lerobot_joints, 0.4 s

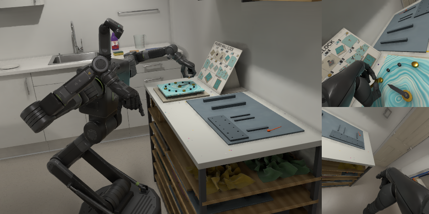R joints 129 91 -82 135 93 -92 44, 338 -338 186, 0 1 -100, 100 0 0, 65, tips 15 -9 124, 15 99 126, 7 44 74, -10 40 66, -21 39 60. L joints 104 116 -84 118 92 -59 2, 342 513 86, 10 -1 -100, -100 3 -10, 2, tips 18 -34 106, 19 -57 108, 6 -44 67, -10 -42 59, -22 -41 54. Torso joints 207. Base. Camera 899 -1374 645, -36 86 -36, 93 35 -7
{"right_j1.pos": 129.5, "right_j2.pos": 90.6, "right_j3.pos": -81.7, "right_j4.pos": 134.8, "right_j5.pos": 92.7, "right_j6.pos": -92.3, "right_j7.pos": 44.5, "right_grip.pos": 68, "right_thumb_x.pos": 15.4, "right_thumb_y.pos": -8.8, "right_thumb_z.pos": 124.1, "right_index_x.pos": 15.0, "right_index_y.pos": 98.5, "right_index_z.pos": 125.9, "right_middle_x.pos": 6.5, "right_middle_y.pos": 43.7, "right_middle_z.pos": 74.4, "right_ring_x.pos": -9.6, "right_ring_y.pos": 40.3, "right_ring_z.pos": 65.7, "right_little_x.pos": -21.4, "right_little_y.pos": 39.3, "right_little_z.pos": 59.6, "left_j1.pos": 103.6, "left_j2.pos": 115.5, "left_j3.pos": -84.1, "left_j4.pos": 118.5, "left_j5.pos": 92.0, "left_j6.pos": -59.0, "left_j7.pos": 1.9, "left_grip.pos": 2, "left_thumb_x.pos": 17.6, "left_thumb_y.pos": -33.9, "left_thumb_z.pos": 106.1, "left_index_x.pos": 18.7, "left_index_y.pos": -57.5, "left_index_z.pos": 107.6, "left_middle_x.pos": 6.4, "left_middle_y.pos": -43.6, "left_middle_z.pos": 66.6, "left_ring_x.pos": -9.8, "left_ring_y.pos": -42.0, "left_ring_z.pos": 59.3, "left_little_x.pos": -21.5, "left_little_y.pos": -40.7, "left_little_z.pos": 53.6, "t1.pos": 207.1, "forward.pos": 0.0, "left.pos": 0.0, "turn_left.pos": 0.0}

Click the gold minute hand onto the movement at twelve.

{"right_j1.pos": 129.8, "right_j2.pos": 90.4, "right_j3.pos": -81.4, "right_j4.pos": 134.7, "right_j5.pos": 93.0, "right_j6.pos": -92.6, "right_j7.pos": 44.5, "right_grip.pos": 67, "right_thumb_x.pos": 15.3, "right_thumb_y.pos": -8.9, "right_thumb_z.pos": 124.3, "right_index_x.pos": 14.9, "right_index_y.pos": 102.5, "right_index_z.pos": 125.0, "right_middle_x.pos": 6.6, "right_middle_y.pos": 43.7, "right_middle_z.pos": 73.7, "right_ring_x.pos": -9.7, "right_ring_y.pos": 40.3, "right_ring_z.pos": 65.1, "right_little_x.pos": -21.2, "right_little_y.pos": 39.4, "right_little_z.pos": 59.6, "left_j1.pos": 107.0, "left_j2.pos": 116.1, "left_j3.pos": -85.9, "left_j4.pos": 114.9, "left_j5.pos": 107.0, "left_j6.pos": -62.8, "left_j7.pos": -22.2, "left_grip.pos": 0, "left_thumb_x.pos": 17.6, "left_thumb_y.pos": -36.5, "left_thumb_z.pos": 104.9, "left_index_x.pos": 18.7, "left_index_y.pos": -54.5, "left_index_z.pos": 106.6, "left_middle_x.pos": 6.3, "left_middle_y.pos": -43.6, "left_middle_z.pos": 67.4, "left_ring_x.pos": -9.9, "left_ring_y.pos": -41.9, "left_ring_z.pos": 59.0, "left_little_x.pos": -21.3, "left_little_y.pos": -40.6, "left_little_z.pos": 53.5, "t1.pos": 205.3, "forward.pos": 0.0, "left.pos": -0.1, "turn_left.pos": 0.0}
